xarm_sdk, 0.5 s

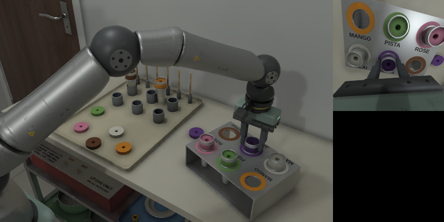R 580 -377 106, 0 0 -100, 0 100 0, 41. Base. Camera -154 -628 735, 66 49 -57, 58 -81 -2
arm.set_servo_cartesian([580.1, -377.4, 105.5, 180.0, 0.1, -180.0])
arm.set_gripper_position(316)
base.move(0.0, 0.0, 0.0)

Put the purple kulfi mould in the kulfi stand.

arm.set_servo_cartesian([580.3, -377.5, 114.2, 180.1, 0.2, -180.0])
arm.set_gripper_position(478)
base.move(0.0, -0.3, 0.0)
